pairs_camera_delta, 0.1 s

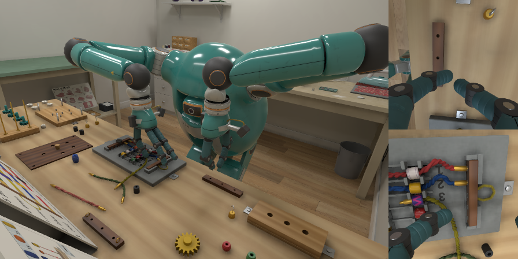R -142 76 744, 6 94 34, 79 16 -59, 85, tips 0 -10 144, 12 102 130, -12 82 143. L 52 87 634, -1 88 47, -61 37 -70, 48, tips 0 9 145, 12 -9 146, -12 -103 128. Base. Camera 434, 4 -91 -42

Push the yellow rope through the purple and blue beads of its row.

R: position x=+0 y=+8 z=+3 rotation rx=-0.1 ry=+0.0 rz=+0.0 grip=+1 thumb thumb_x=+0 thumb_y=-1 thumb_z=+0 index index_x=+0 index_y=+2 index_z=-2 middle middle_x=+0 middle_y=+0 middle_z=+0 | L: position x=+0 y=+0 z=+0 grip=+1 thumb thumb_x=+0 thumb_y=+0 thumb_z=+0 index index_x=+0 index_y=+0 index_z=+0 middle middle_x=+0 middle_y=+0 middle_z=+0
